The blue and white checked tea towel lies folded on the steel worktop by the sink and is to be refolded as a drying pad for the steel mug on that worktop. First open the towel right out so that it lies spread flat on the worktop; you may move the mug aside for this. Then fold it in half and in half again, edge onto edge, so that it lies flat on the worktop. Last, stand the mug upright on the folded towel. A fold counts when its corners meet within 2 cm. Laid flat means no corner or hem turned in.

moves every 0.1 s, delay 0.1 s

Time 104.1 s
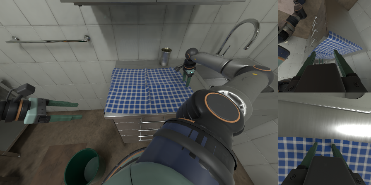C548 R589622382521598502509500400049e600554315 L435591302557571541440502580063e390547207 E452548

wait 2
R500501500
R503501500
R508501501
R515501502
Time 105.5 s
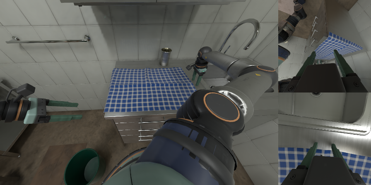C548 R609621385520598501508500400049e601553313 L435591302557571541440502580063e390547207 E452548

hold
hold
hold
hold
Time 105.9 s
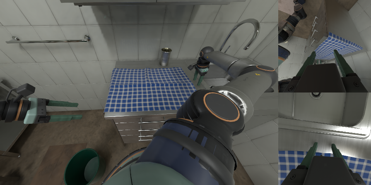C548 R611621385521598502508500400049e601553314 L435591302557571541440502580063e390547207 E452548

hold
R500487500
R500474500
R500471500
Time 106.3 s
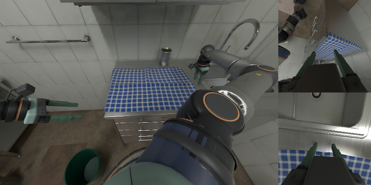C548 R611618385521598502508500400049e601553313 L435591302557571541440502580063e389547207 E452548

R500475500
R501486500
hold
R500500500
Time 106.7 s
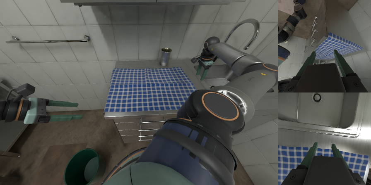C548 R611609385520598502509500400049e601551313 L435591302557571541440502580063e390547207 E452548

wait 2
R500500500
R497501505500499499500
R491502514500498497500
R484504525501496495500
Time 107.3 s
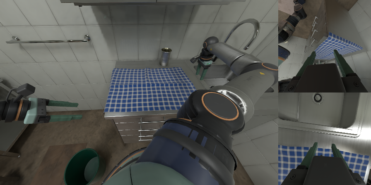C548 R610609387522598502509500400049e601551314 L435591302557571541440502580063e389547207 E452548

R479505533501495494500
R476505537501494493500
R475506538502494493500
R477508535502494493500
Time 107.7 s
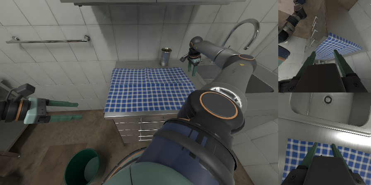C548 R600611401531595505517500402049e592550326 L435591302557571541440502580063e390547207 E452548

R481510529501495494500
R487514520501496496500
R494518510
R499516502
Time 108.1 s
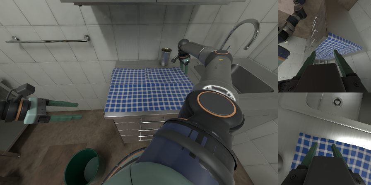C548 R593617412537592509524500403049e579551336 L435591302557571541440502580063e390547207 E452548

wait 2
R500500500
hold
R500501500
R500502500
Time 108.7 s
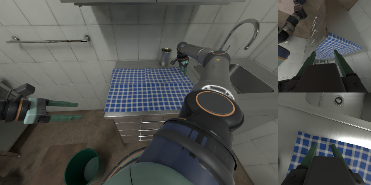C548 R593620412537592509524500403049e578551337 L434591302557571541440502580063e390547207 E452548

R500503500
R500503500
R500503500
R500503500
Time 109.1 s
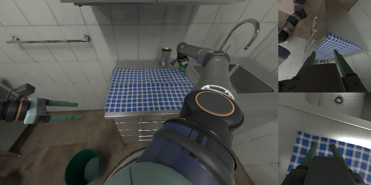C548 R593621412537592509524500403049e578552337 L435591302557571541440502580063e390547207 E452548

R500504500
R500504500
R500500500
hold
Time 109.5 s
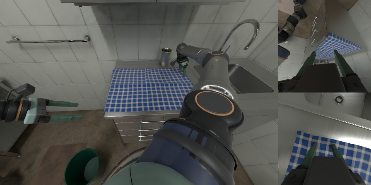C548 R593622413537592509524500403049e578552338 L435591302557571541440502580063e390547207 E452548

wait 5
R500501500
R500502500
hold
R500502500
